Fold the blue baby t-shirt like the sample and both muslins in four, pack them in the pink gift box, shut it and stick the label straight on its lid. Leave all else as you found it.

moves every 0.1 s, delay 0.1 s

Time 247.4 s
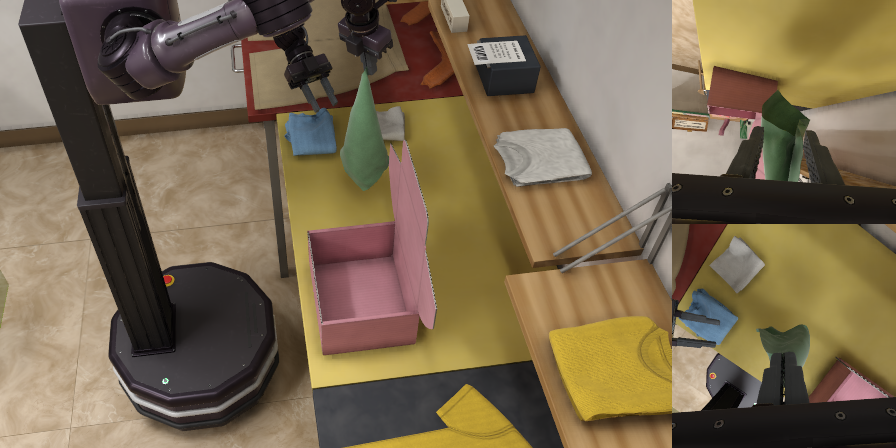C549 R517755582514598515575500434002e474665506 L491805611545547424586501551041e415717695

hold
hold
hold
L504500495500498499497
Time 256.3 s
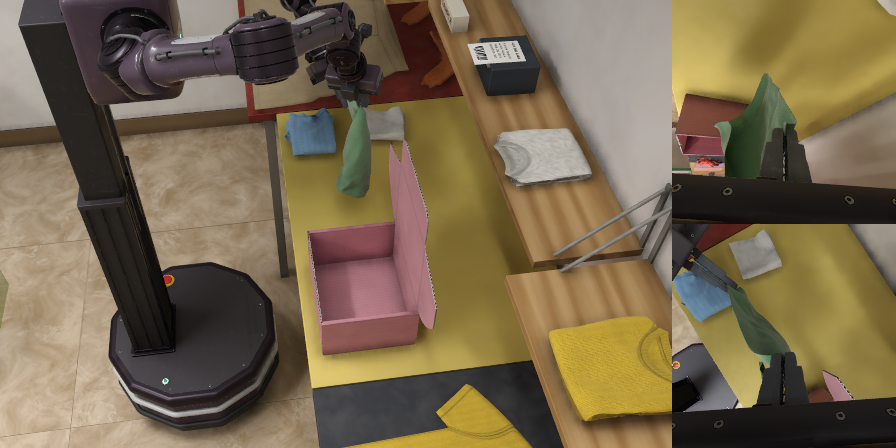C549 R513768569520592534594491468002e470672482 L505799606542572445585488550002e429710690

R497513490503492495500e497519484 L496490505511504499500
R497513491503493495500e497521485 L497490504510505500500
R496513493503494496500e497524485 L497489503510505500500
R496513494503494496500e496523485 L497489503510505500500
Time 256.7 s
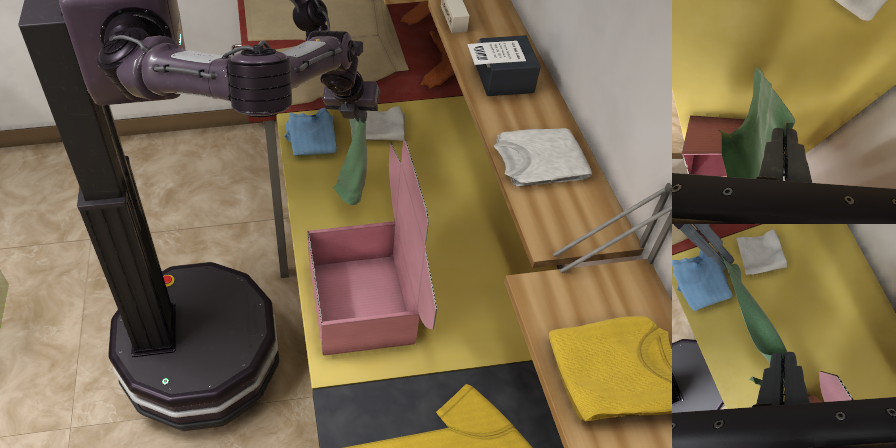C549 R512774564523589541597485479002e468680474 L504795609540580455588479542002e430704690

R497513494503494495500e495518487 L497488503510505500500
R497513495503494495500 L497488502511505500500
R496514495503494495500e495515491 L497488502511504499500
R496514496503494495500e495519491 L497487502510504499500
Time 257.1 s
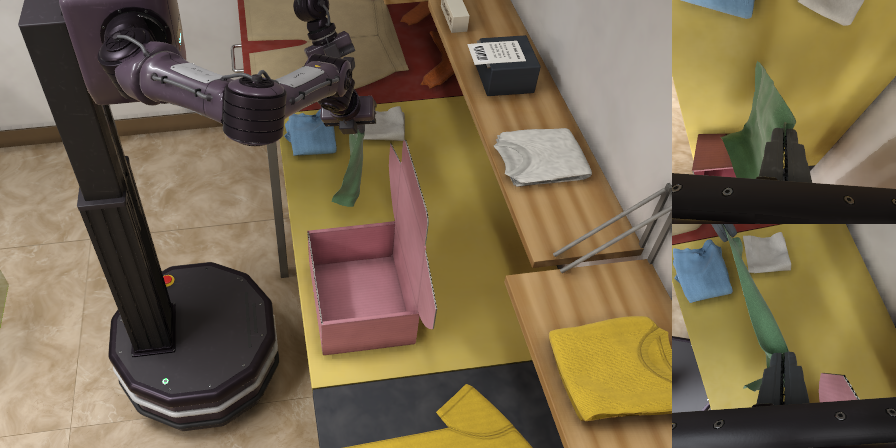C549 R511780562524585547597479487002e466688467 L503790610537586465591474532002e434699688

R497513497502494496500e497516494 L497488501509504500500
R498507498 L499492500506503500500
R499502499501499499500
hold
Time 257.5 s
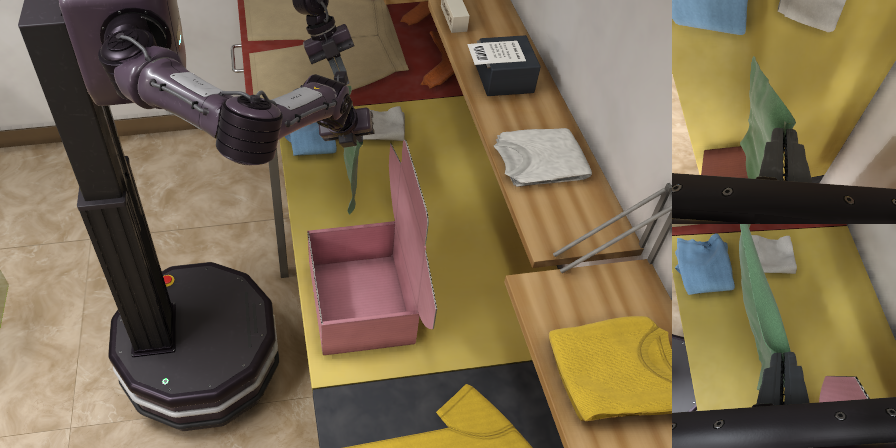C549 R510786561525582551596475494002e464694464 L502786610536590474592469523002e437695685

hold
hold
hold
L498499501
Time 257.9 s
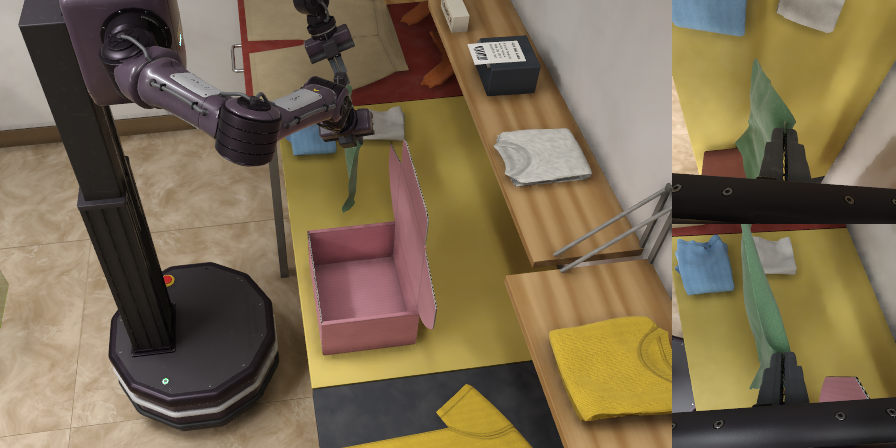C549 R510786561525582552596474494002e464694464 L502786610536590474592469523002e437695685

hold
L498499501
hold
hold
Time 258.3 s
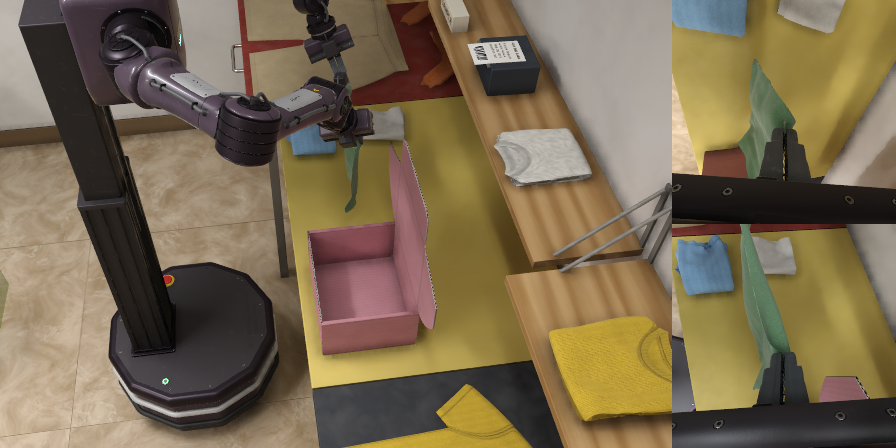C549 R510786561525582552596474494002e464694464 L502786611536590474592469523002e437695685

hold
hold
hold
hold
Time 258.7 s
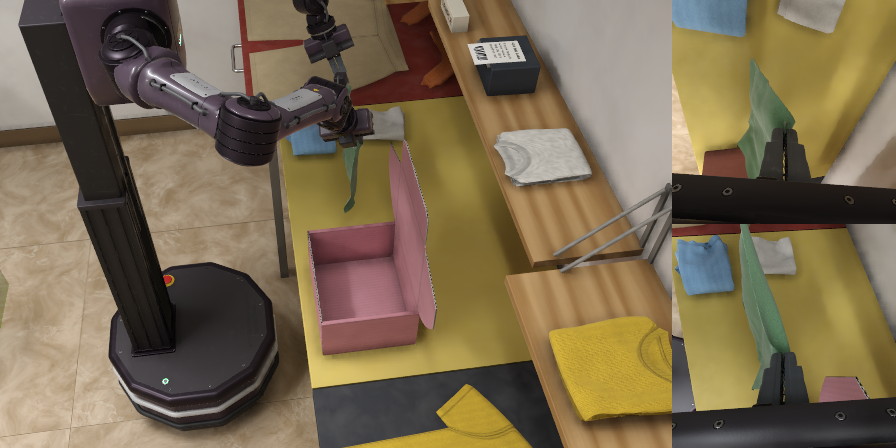C549 R510786561525582552596474494002e464694464 L502786611536590474592469523002e437695686

hold
hold
hold
hold
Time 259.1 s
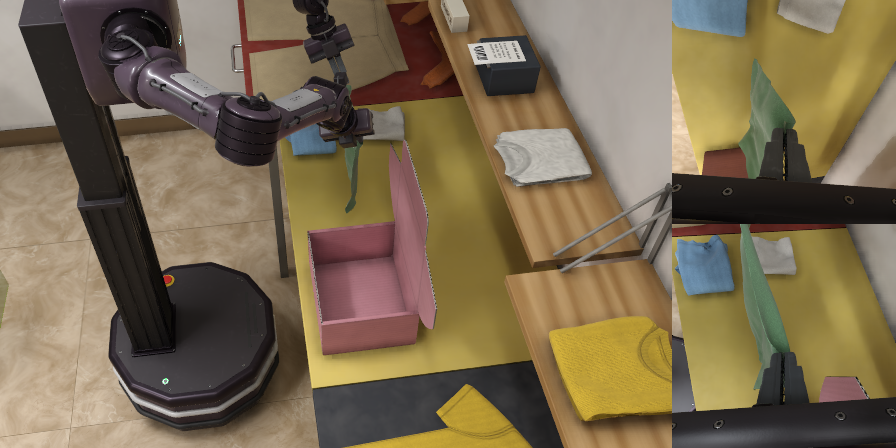C549 R510786561525582552596474494002e464694464 L502786611536590474592469523002e437695686

hold
hold
hold
R493502498499500500500 L493502499500500501500
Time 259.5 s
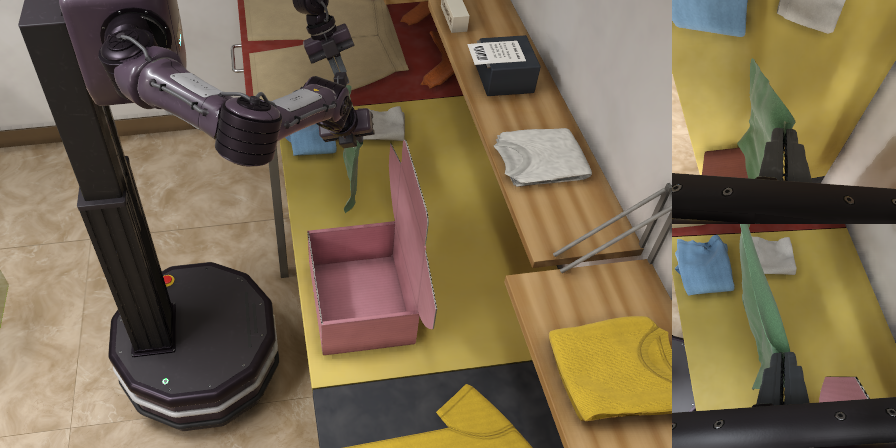C549 R510786561525582552596474494002e464694464 L502786611536590474592469523002e437695686

R486506497 L486504498
R477508496498500499500 L477505497501500500500
R469509495497501499500 L469507496502501500500
R463511494496501499500e494511493 L464509495503501500500e497501502
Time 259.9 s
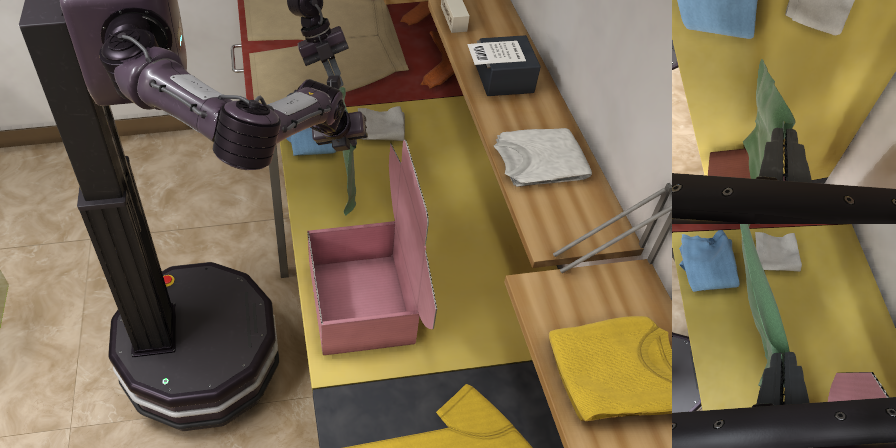C549 R505788560525582551596474494002e462695462 L497787610535590474593470523002e435696686

R461513493496501499500e493513492 L461510495503501500500
R460515493496500499500 L460512494503501499500
R465518494496500499500e495516497 L465516495502501500500
R492524498496501499500e506517506 L492522499502502500500
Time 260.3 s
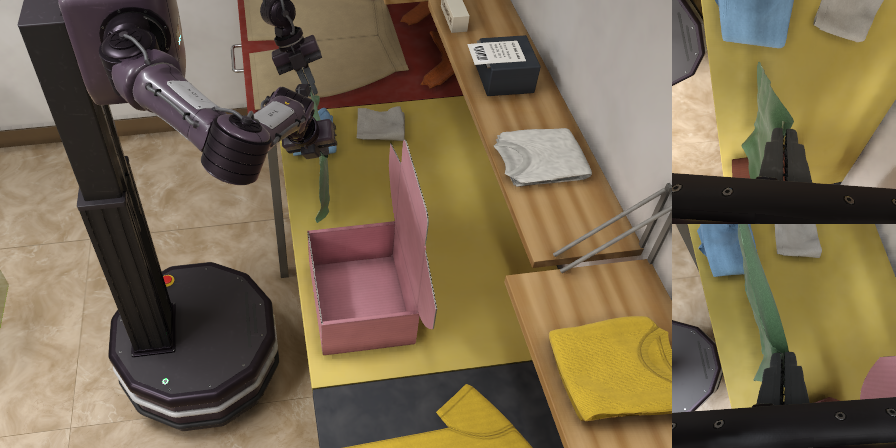C549 R488794557527585546596472495002e459700459 L481792607535591478593469520002e434698688

R521528503496501499500e517516519 L521527504502502500500
R535525506496501500500e522510523 L534525506503501500500
R534520505497501500500e519506523 L534520506503501500500
R530517504497501499500 L529517505502501500500
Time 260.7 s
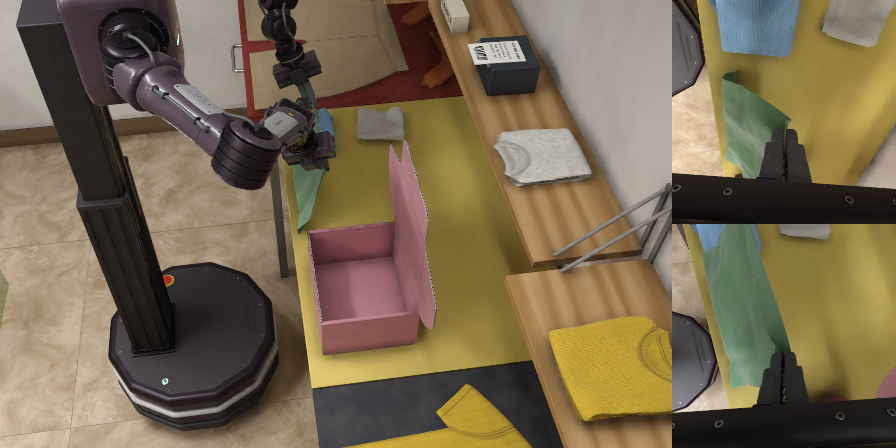C549 R492805558528587541596471495002e464707464 L485803608535592480593468517002e438702684

R524518503497500499500 L524518504502501500500
R520520503496500499500 L521520503502502499500
R519521503496501499500 L519522503502502499500
R517521502496501500500 L517523504502501500500e513511484
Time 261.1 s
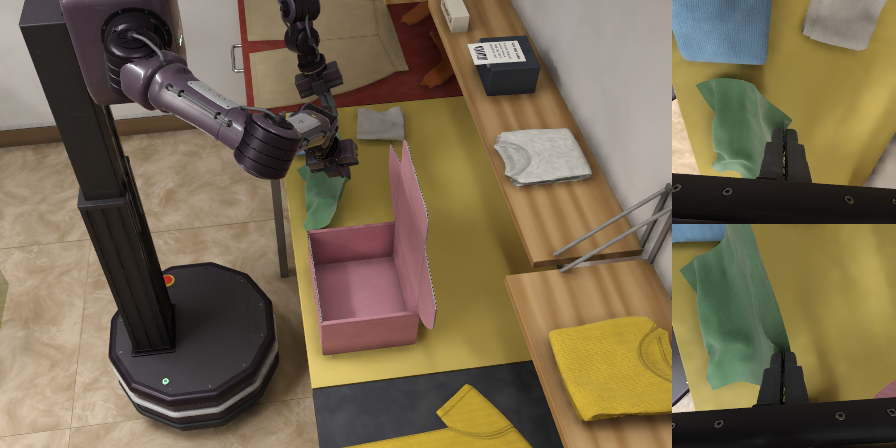C549 R504814560529588536595470496002e470710472 L496812610534592483594468514002e444706679

R514520502497500500500 L514523503502501500500e512508486
R510520501497500500500 L510521502502501500500
R506517500497501500500 L507519501502501500500
R502509500 L503511500
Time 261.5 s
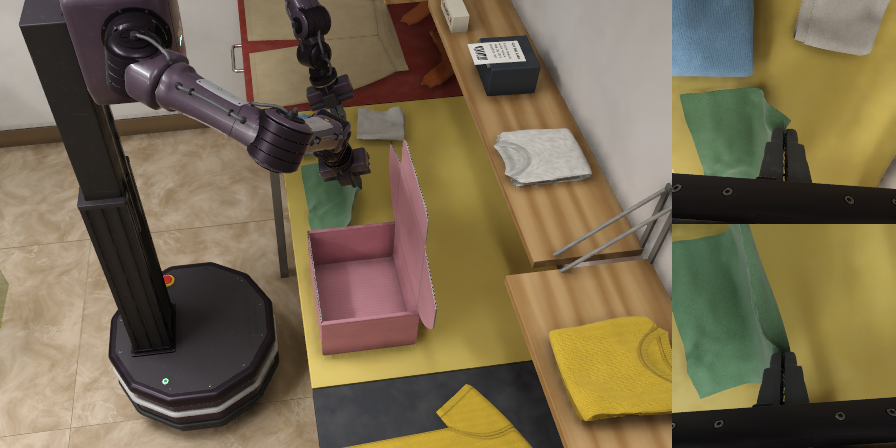C549 R511823561529590532595470497002e474714480 L502822611533593485594468512002e449711673

R500502500499500499500
R499499499
hold
hold
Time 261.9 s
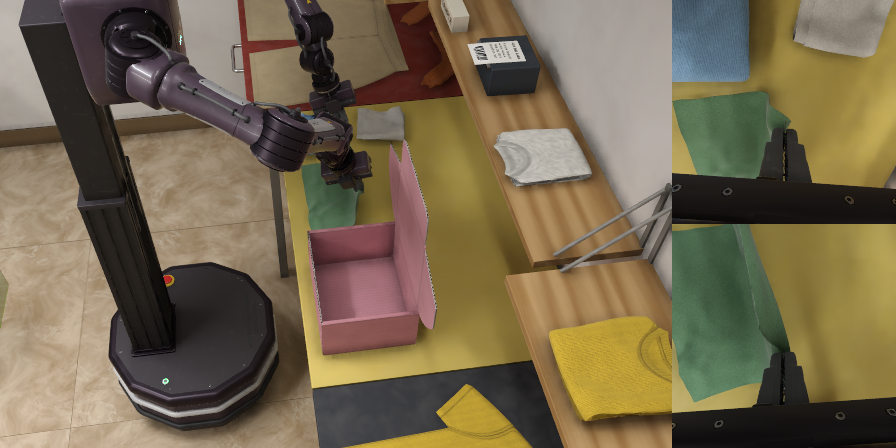C549 R511826561530591530595470497002e475715482 L503825611533593486594468511002e450712672

R491502496 L491502498501500498500
R483505492499499498500 L481505495501500497500
R477508490 L476508493501499496500
R476509490499499498500 L475509493501499496500
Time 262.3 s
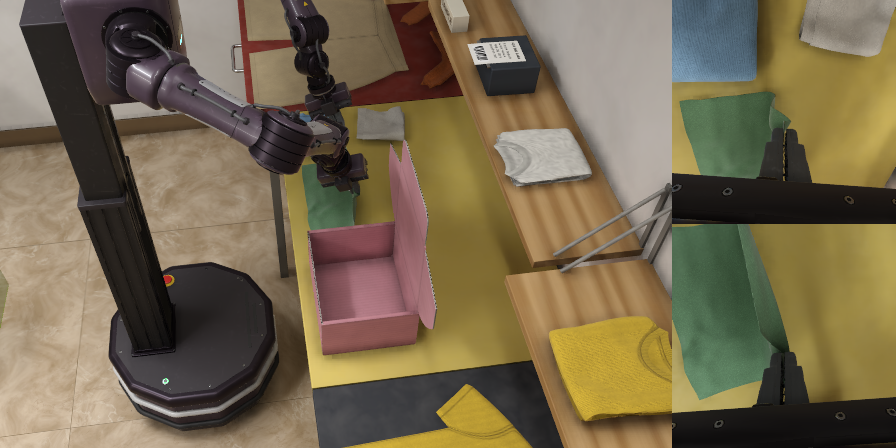C549 R508827559530590530595469497002e474716480 L500826610535593486593466510002e449714672

R475512490499500497500 L474512494501500496500e492517503
R475514491500500496500e489515490 L474515494501500496500e491520503
R474516491499499496500e488518490 L473517494502499496500e492521501
R475517492499499496500 L474517495502499495500e490523500
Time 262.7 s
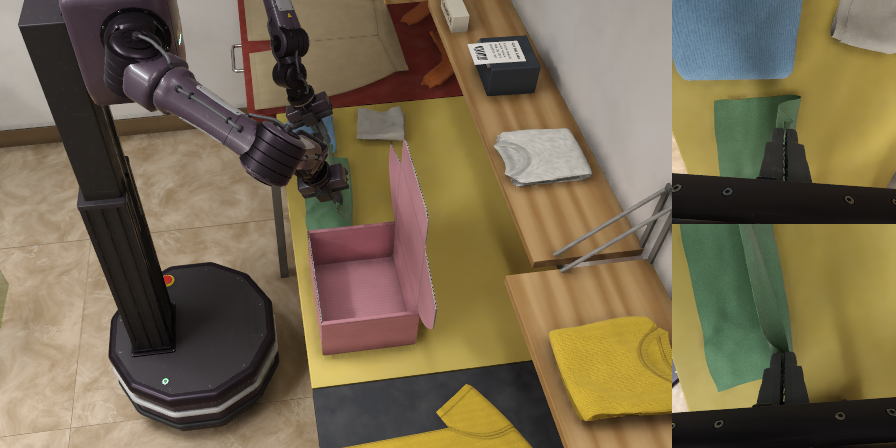C549 R497832556534589530594465498002e470720476 L489832606541591488591460511002e446720674

R477517492499500497500 L476516495502499496500e490521500
R480515493500500497500e492514497 L478516496501500496500e490519499
R484514495500499497500e489516495 L483515497500500496500e490518499
R488513496500499497500e492514499 L488514499500500496500e490517499
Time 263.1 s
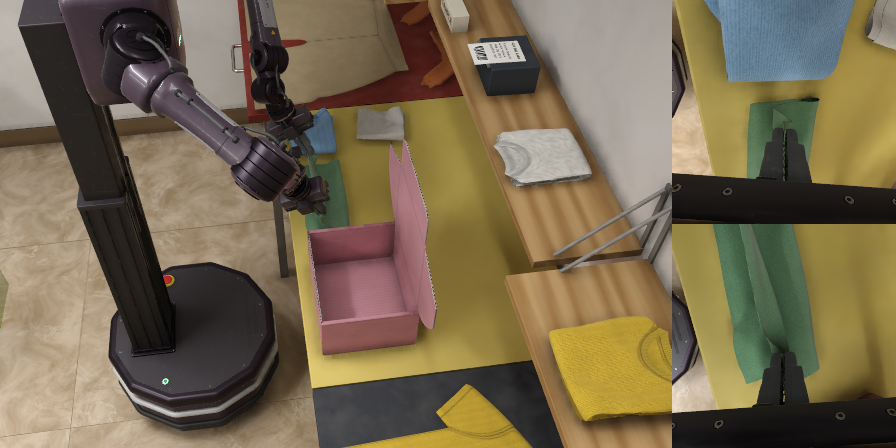C549 R487839553537588530592461499002e466726474 L479839604546588490589455511002e442729674

R494512497e497510503 L493512500e492514499
R499510499 L498510501e494511498
R501509500499500499500 L501509502
R502509499 L502508502
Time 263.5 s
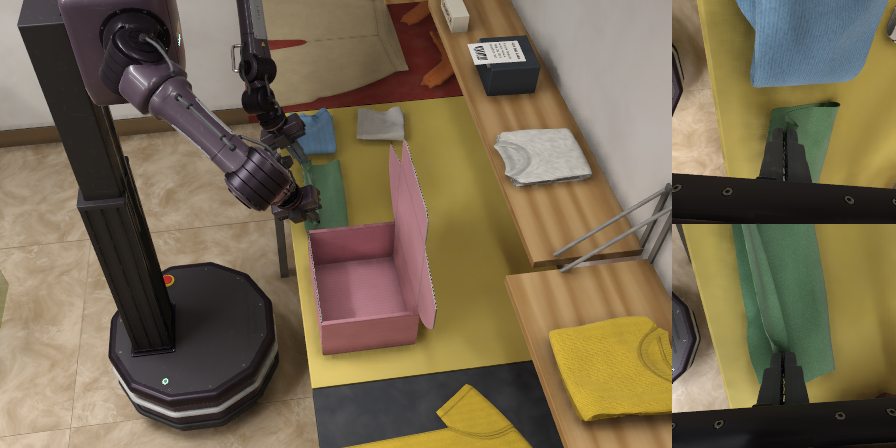C549 R484845552539587531591459500002e464730474 L476845603549587490587452511002e438735673

R503507499 L503507502
R504505499 L503505501
R503503500
hold
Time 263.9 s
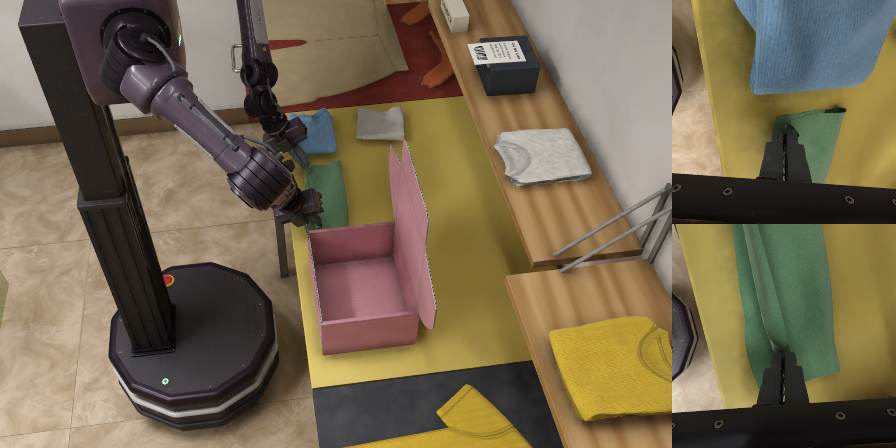C549 R485848552539587530591458500002e464732476 L477848603549587490587452511002e438737672

L500500502
hold
R501497499 L501497501
R507488499499500501500 L510486502501501501500
R515478499498500502500 L520475503501501502500
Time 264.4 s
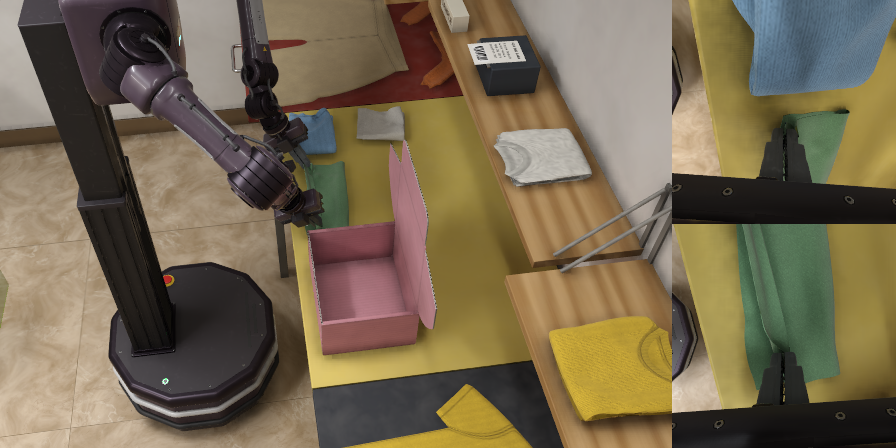C549 R486848552539587530591458501002e464732476 L477848603549587490587452511002e438737672

R520476500498500502500 L525473504500502503500
R522479499498499503500 L528476504500502504500
R526482500498499503500 L533479504500501504500e511487498
R530485500498500502500 L537481504500500503500e514487494
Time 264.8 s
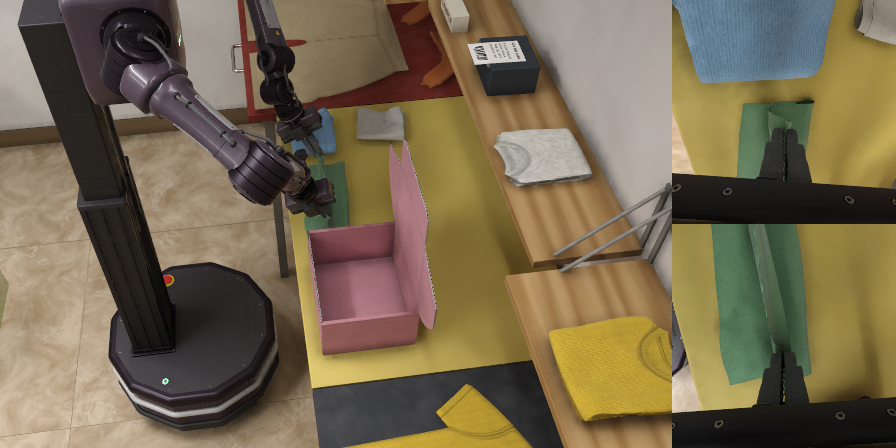C549 R493839552536589529592462502002e466726474 L487838604545589489589456508002e439732675

R529489500498501501500 L535484503500500502500
R523492500498501501500 L526488502500500502500
R507496499498500498500 L508495502500500499500
R493500498499500495500 L492500501501500496500
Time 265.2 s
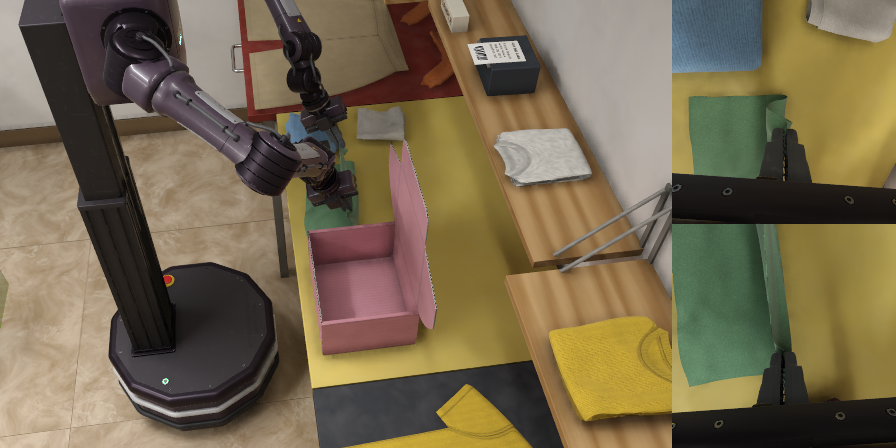C549 R505834553534590527593464503002e469723476 L501832604541590488591460508002e444728672

R483504498500500493500 L480504501501500495500
R479507498501500493500 L475506501501499494500
R478510498500500493500 L475511501502499494500
R480511498499500493500 L478513500502499493500e497507498
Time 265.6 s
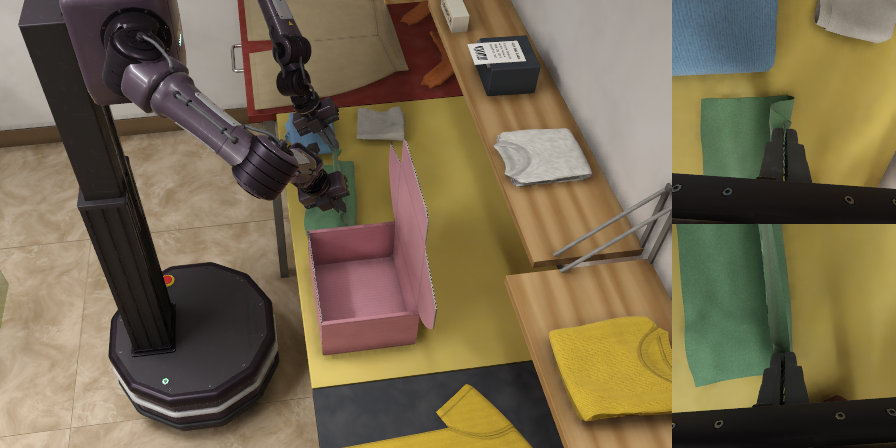C549 R499836553541587528590457503002e467725474 L495833604547588489588454508002e441729674

R482513498499500493500 L480516500502499492500e500508495
R484513498500500493500 L483516500502499492500
R487512498500500493500 L486515501502499494500
R490511498499499494500 L489513501501500495500e498512493
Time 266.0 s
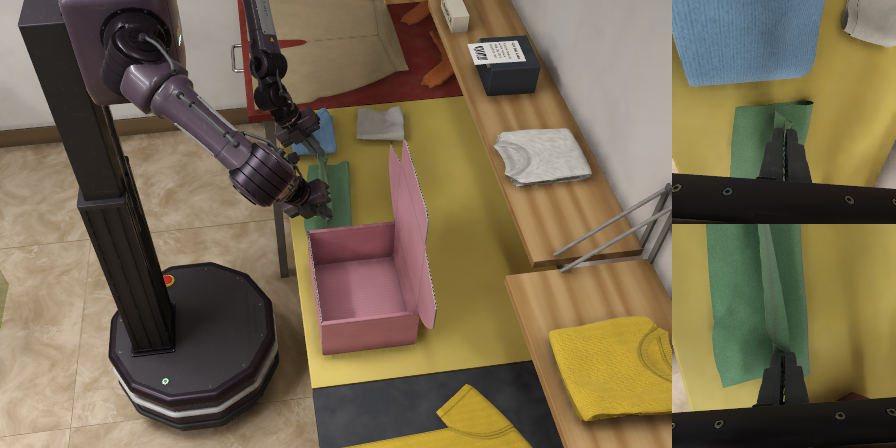C549 R491841552549583528585448503002e465730475 L486840604556582492583444508002e440733673

R492511499499499495500 L492513501501500495500e494514495
R494510499499500495500 L493513501501499495500e492516495
R495509499499500495500 L495511501501499496500e493515494
R497508499500499495500 L497510501501500496500e496512493
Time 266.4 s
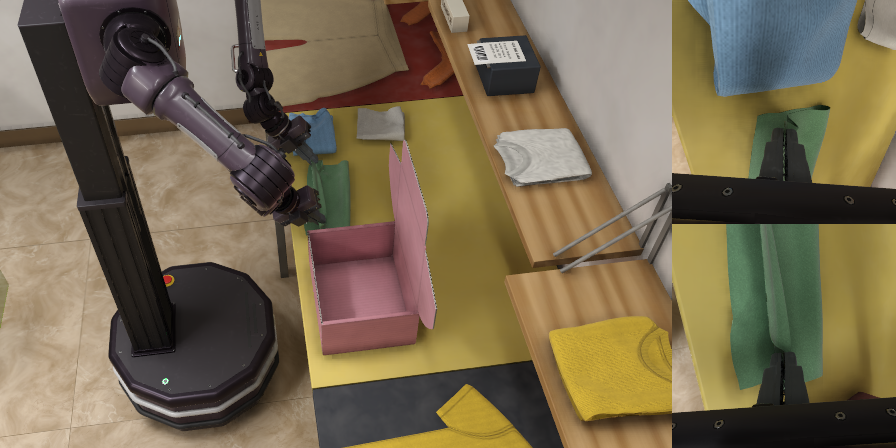C549 R488846552555579528581442505002e465735479 L482846604561579494579439508002e438739670

R499505500 L498506501501500497500e498507495
hold
hold
hold
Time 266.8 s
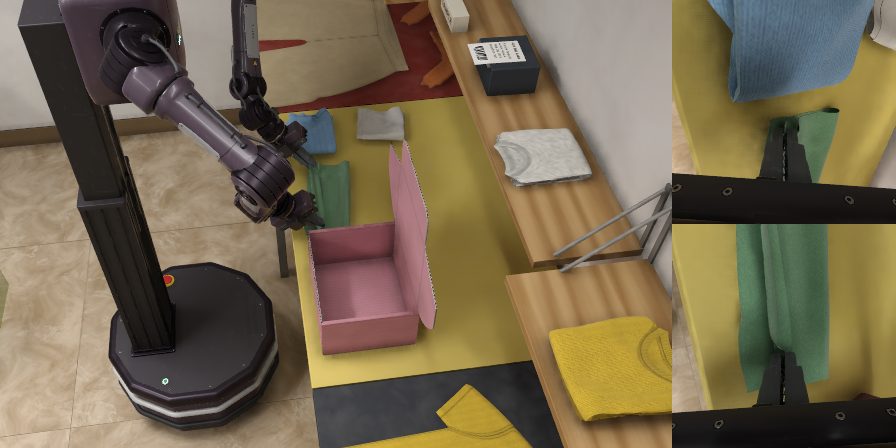C549 R487849552558577528579439505002e465737482 L481849603564577495577436507002e437742668

R495499499 L498499501
R491499499 L496499501e495503502
R490500499 L495500502e492505503
R492500499 L496500502e493505503
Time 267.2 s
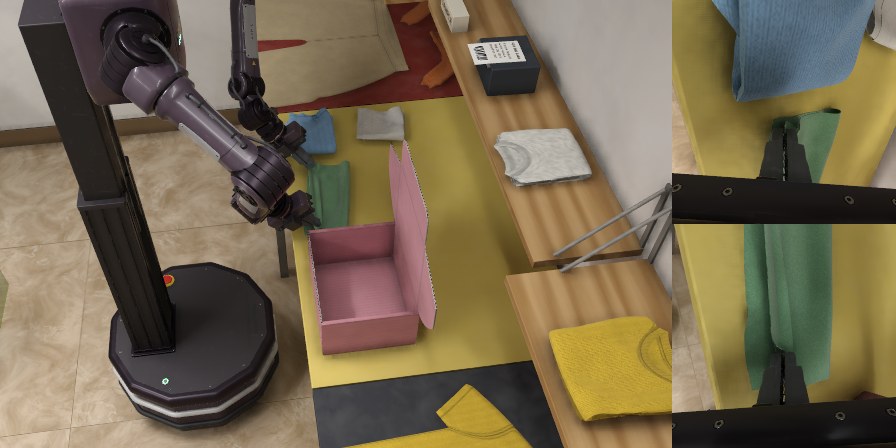C549 R485849552558577528579439505002e465737482 L480849603564577495577436507002e436743668

R493500499 L497499502e494504502
R494500499 L497500501e494504502
R495499499 L498500501e494504502
R495499499 Le494504502
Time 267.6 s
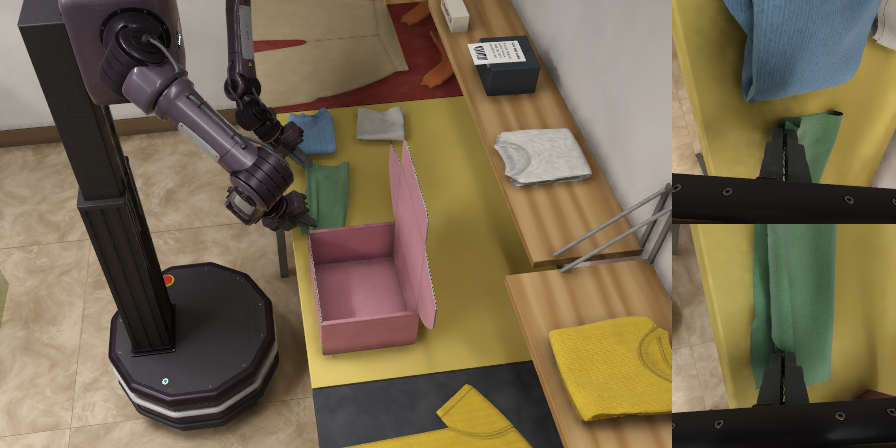C549 R482849551558577528579439505002e464738482 L479849604564577495577436507002e433745669

R497499499 L498499501
R498500499
hold
hold
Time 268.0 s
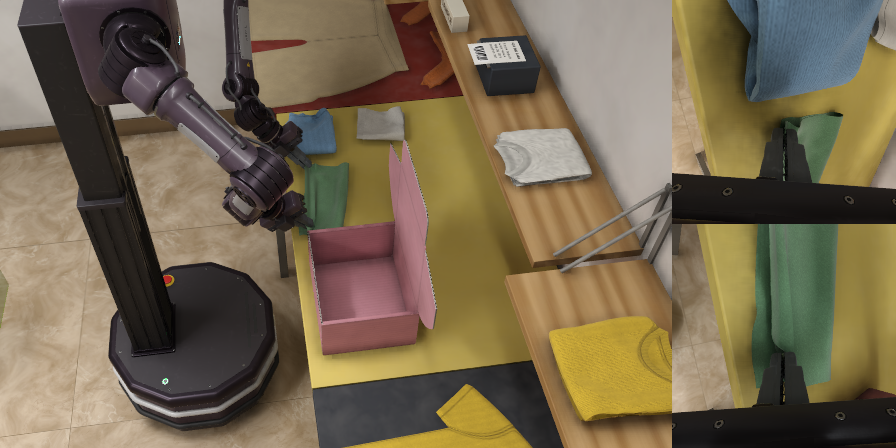C549 R481849551558577528579439505002e464739482 L478849604564577495577436507002e431746670

hold
R499498500499501499514 L500498501500500499514
R499497500 L500497501
R500497499 L501497502
R500497499500500500522 L501497502500500500522
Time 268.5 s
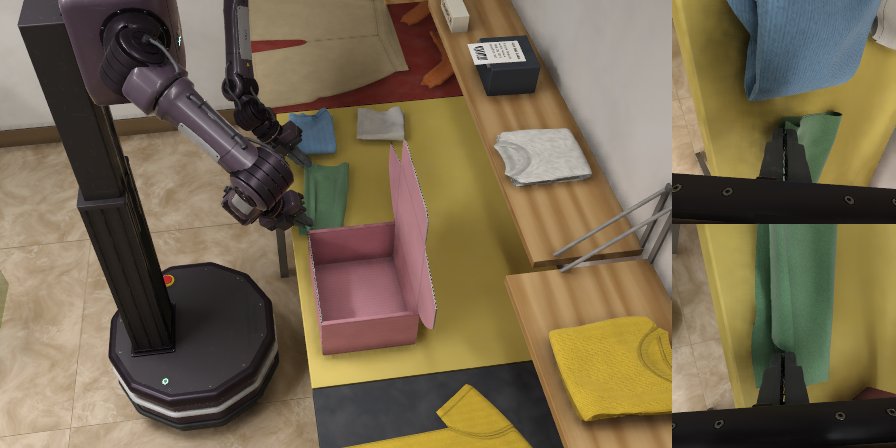C549 R481848551558576527578438505002e464739482 L478849604564576495576436507009e432746670

R499497501 L500496499500500500500
R500497501500500500512 L499497499
R500497500 L499497499
R499497500 L499497500
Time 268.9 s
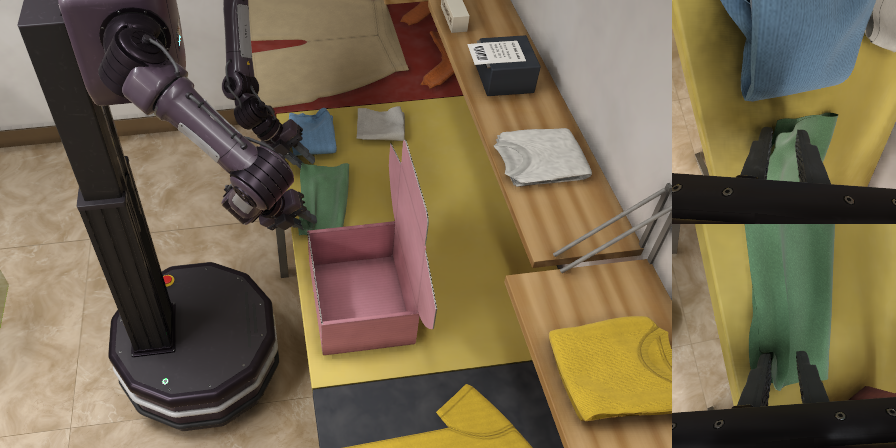C549 R481847551558577527579438505025e464738482 L478848604564576495577436507024e431745671

R497497500 L498497500
R497497500 L497497500500499500503
R497496500500501501500 L496496500499497502500
R496494500501502502500 L496494499498495503504
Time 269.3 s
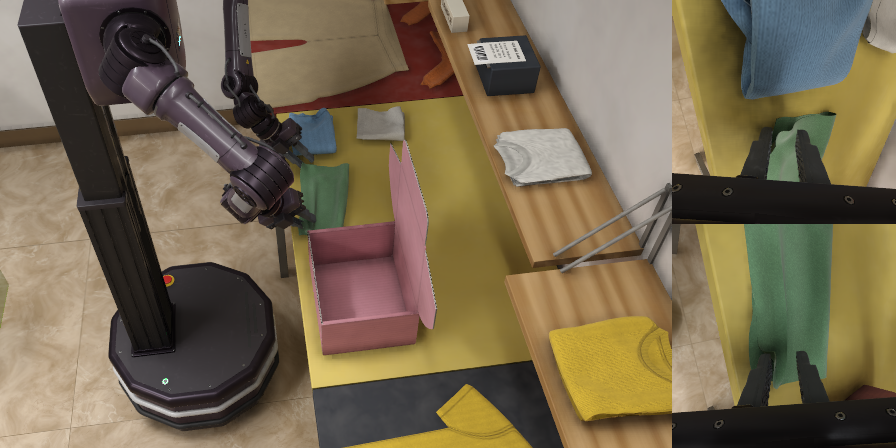C549 R480846551558577527579439505025e465737481 L478846604564577496577436508024e431745671

R496492500501503502500 L496493500497494503500
R496491500500503502500 L496491500497494504500
R496490500500503502500 L496490500498494504500
R495488501501503502500 L495488501498494504500
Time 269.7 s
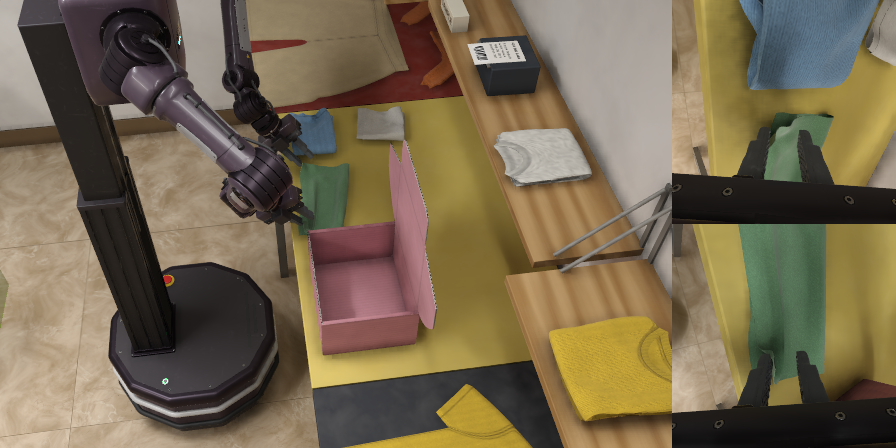C549 R479843551557578525581441501025e464736479 L476843604560580498579441518028e429744674

R495487501501503502500 L495486501497493503500
R494485501501504502500 L495485501497493503503
R494484501500503502500 L494485501497494504500
R494485501500503502500 L494485501498494504500
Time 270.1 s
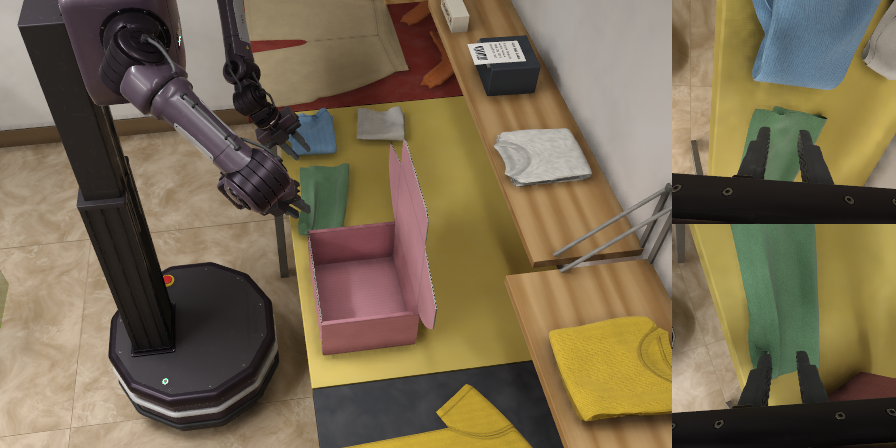C549 R477837551555580524583444496025e464733476 L474837604556583500580447528028e425744677

R496490501 L496490500
L498496500
hold
hold
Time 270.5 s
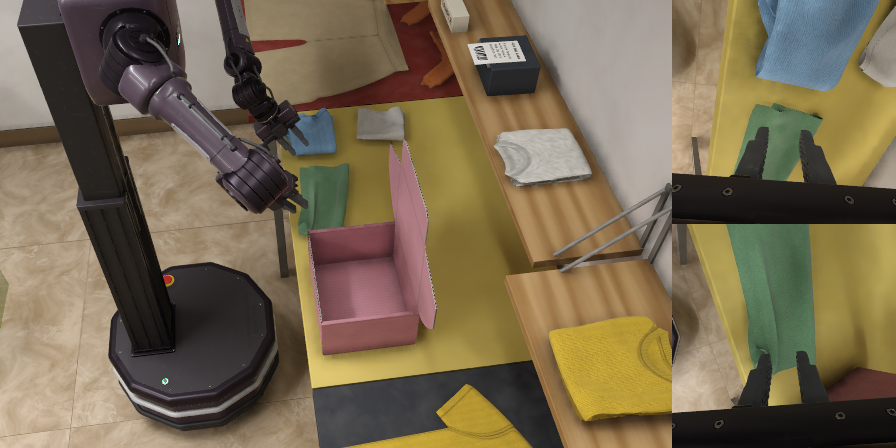C549 R476834552554581522584445494025e463732473 L473834604553585501580449532031e421744679

hold
hold
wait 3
R499500501
hold
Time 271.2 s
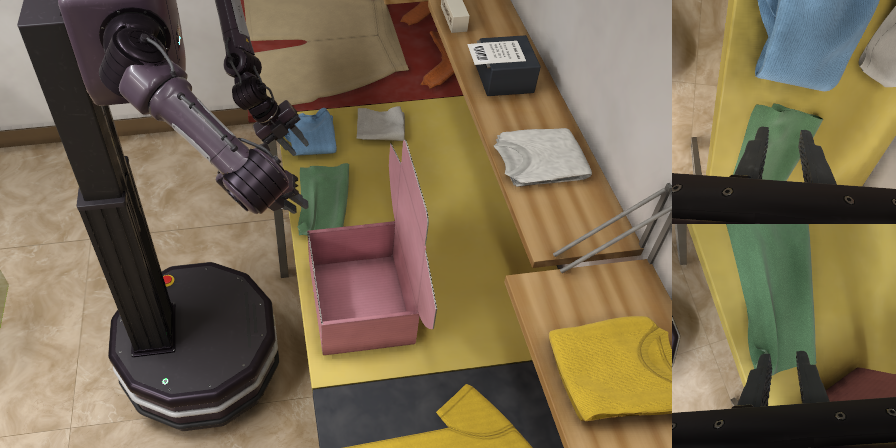C549 R476834552554581523584445495025e463732474 L473834604553585501580449532031e421744679

hold
hold
R499502499499501504500 L499503498500502504500
R499505499497501508500 L499506497501505509497
R500506498496501509500 L499507498502506511500
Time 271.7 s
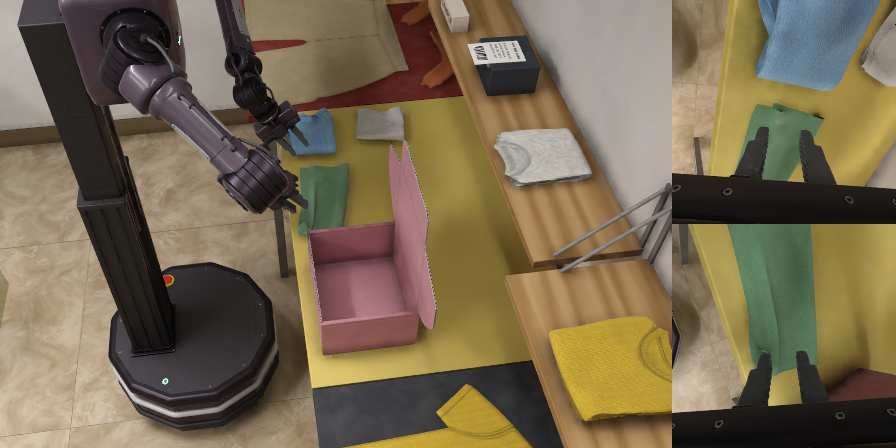C549 R476834552553582522585447494025e462732473 L473834604551586501582451531031e420744679

R501506498495502508503 L498507498501506511500
R501506498495502508500 L498507497501505510500
R500506499496501509500 L498507497502505510500e507509487
R500506498496501509500 L498507497502506511500
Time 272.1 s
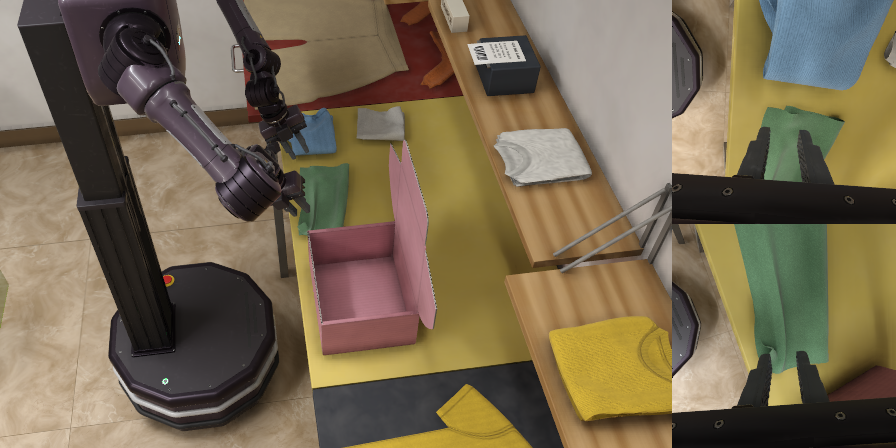C549 R476837551542589515591458495025e459734471 L473838603537593499591464522028e418749676

R500506498496502508500 L500507497501506511500
R500506499496502508500 L499508497501506511500
R500506499495501509500 L498507498502506510497
R499506499495501509500 L498506498502505510500
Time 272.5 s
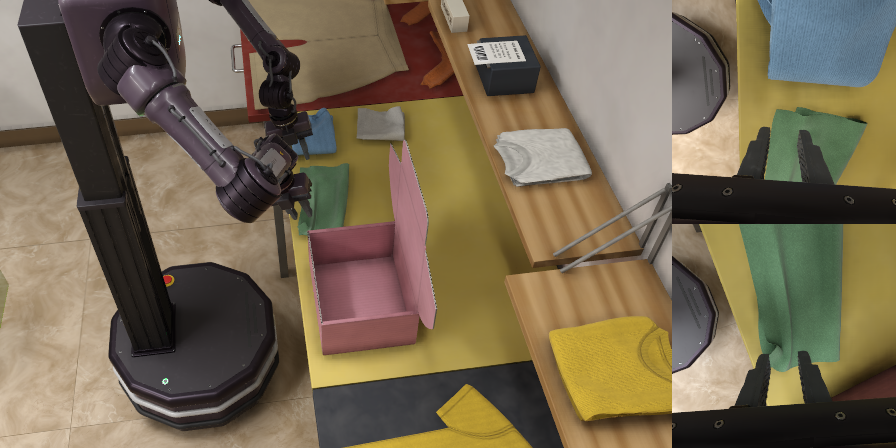C549 R477840551531595509595470495028e459738474 L473841601521598498597479513028e422753669

R500506498496502509503 L498507497502505510496
R500506498496502508500 L499507497502506511500
R500505499496501508500 L499506497501506510500
R500502500497501505500 L499503498501503506500
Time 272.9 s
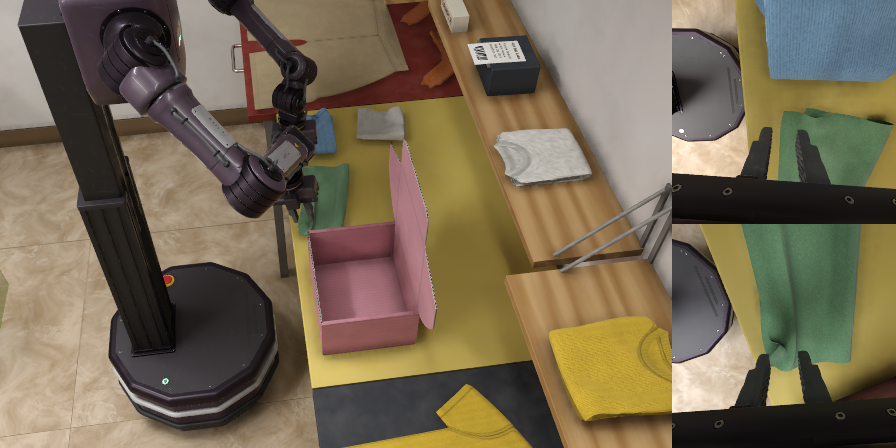C549 R477843550518598502598482494028e461741479 L473845600505600500600495504024e428755662

R500500500
L499499501500500500500
hold
L499499500
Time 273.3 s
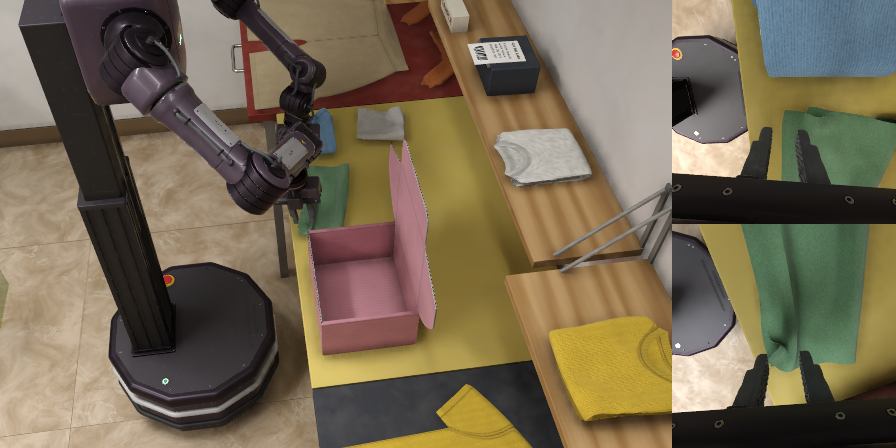C549 R478844550513599499599487494031e462742482 L473846600500600500600500502024e431755659

hold
hold
hold
hold
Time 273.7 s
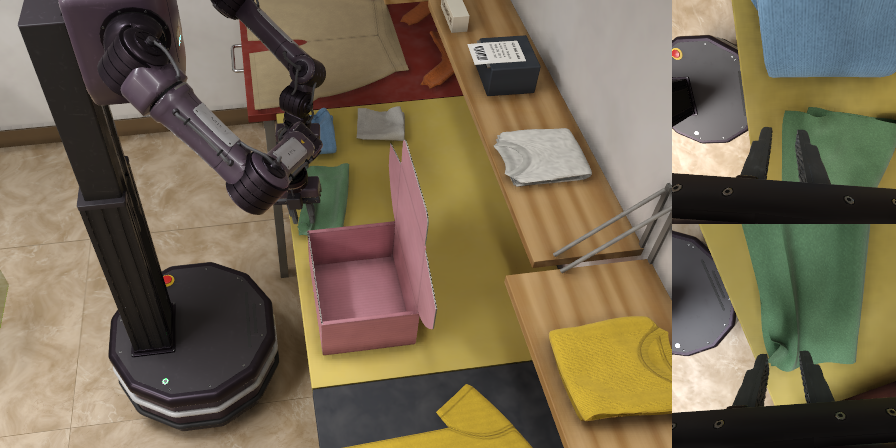C549 R478844550513599499599486494031e462742482 L473846600500600500600500502024e431755659

R495500500500499494497
R492500500500499489500 L499500500
R490500499499500487500 L499501500
R491500499499500487500
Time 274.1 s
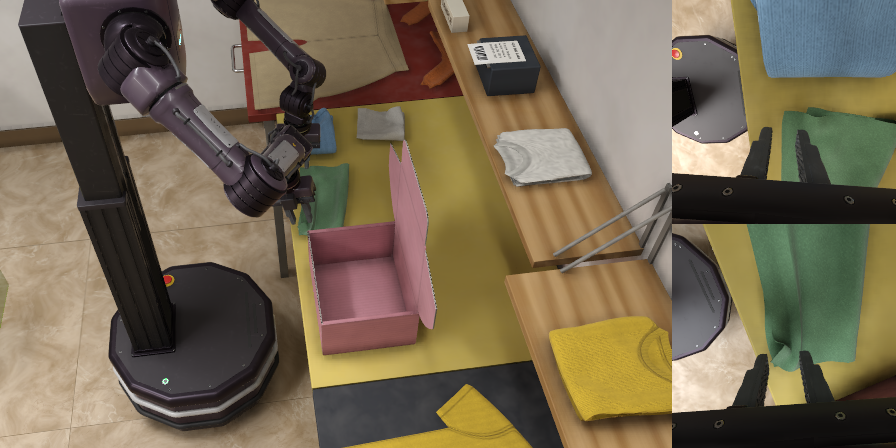C549 R476844550524597499597476495030e461742481 L473846600500600500600500502024e431755659

R493501500499500487495 L499500501
R495502500499500487492 L499501501
R495502500500500487500
R496501500500500488500 L499501500
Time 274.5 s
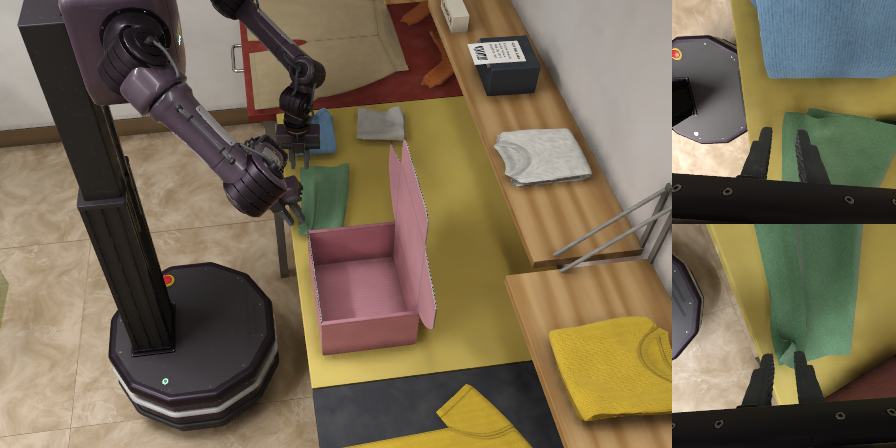C549 R473845550542591498591458495020e461742481 L472846600500600500600500502024e431755659

R498502500500500493500
R500504500 L499501500
R500505499 L499501500
R499505500500500500497 L499501500
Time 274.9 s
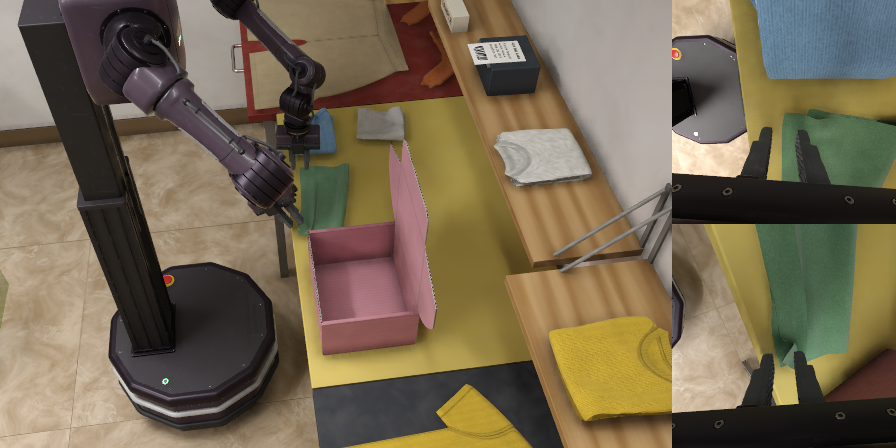C549 R473846550550587498587450495020e464741485 L473847600500600500600500502024e431755659

R499505500 L499501500
R500504500 L499501500
R502501499500500500497 L499501500
R504500499 L499501500
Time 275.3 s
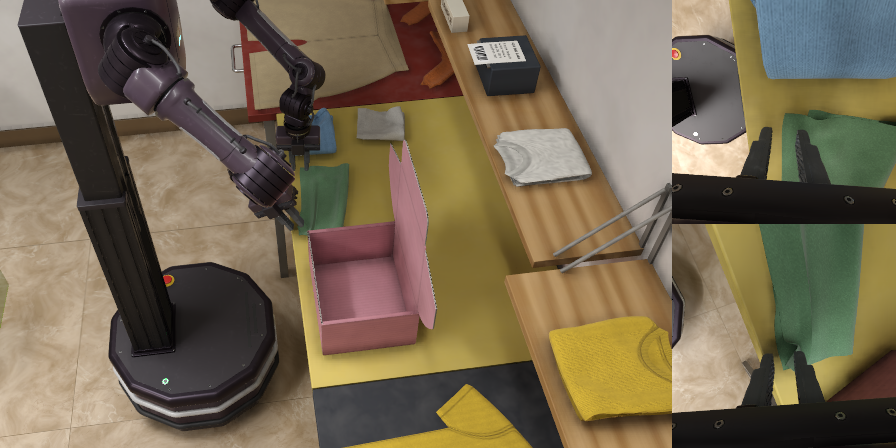C549 R473849550550587498587450495020e464742487 L473848600500600500600500502024e431755658

R506499499 L499501500
R508499499 L499502500
R507499499 L499502500
R504500500500500500497 L499503500
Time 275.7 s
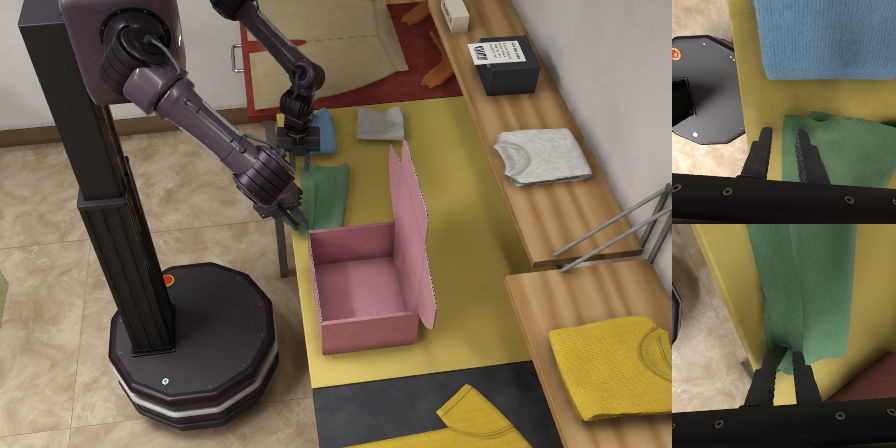C549 R476848549550587497587450495017e465741486 L472849600500600500600500502024e430755658

L499503500
R499500501500500500496 L499503500
R497500500 L499502500
R497501500 L498502500
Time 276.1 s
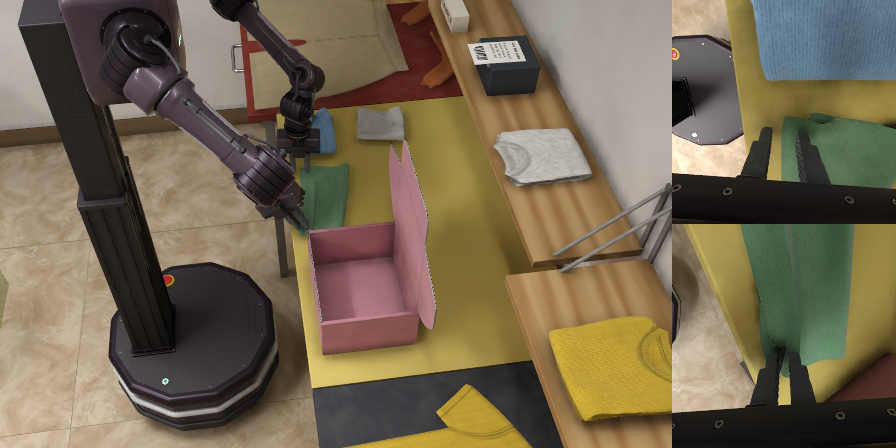C549 R477849549550587497587450495010e465741486 L473850600500600500600500502024e430756658

R497501500 L499502500
R497501500500500499495 L499502500
R497500500500500499495 L499501500
L499501500
